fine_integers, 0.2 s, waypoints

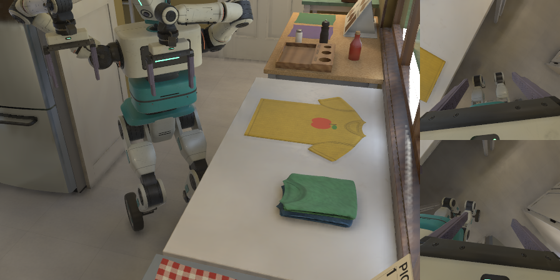R 259 -358 1039, 0 0 -100, 0 -100 0, 128. L 371 -54 990, 0 0 -100, 0 -100 0, 128. Base. Camera 1648 -429 1601, -79 31 -53, 39 92 -3
25882,-35786,103912,-31406,6,34,12800,37057,-5353,99044,31414,21,-36,12800,0,0,0

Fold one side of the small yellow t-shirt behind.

25739,-35784,103971,-31410,8,-9,12800,36914,-5358,99112,31414,16,4,12800,2566,0,-2
